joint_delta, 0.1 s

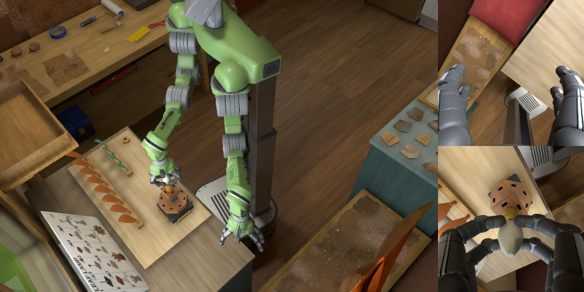R joints -52 6 79 26 58 -145 -52, 383 185 241, 0 0 -100, -94 33 0, 10, tips 19 -14 129, 18 12 129, -18 12 129, -18 -12 129. L joints 65 -40 82 75 132 132 -154, 237 536 189, 8 18 -98, 77 -64 -5, 126, tips 18 74 147, 18 -74 147, -18 -74 147, -18 74 147. Torso joints 827. Base. Camera 502 1039 1540, -23 -56 -80, -88 46 -6

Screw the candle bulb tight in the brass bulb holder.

R501499546431465548738490t500502498i500494497m500495498r500506497 L500500500501500500500500
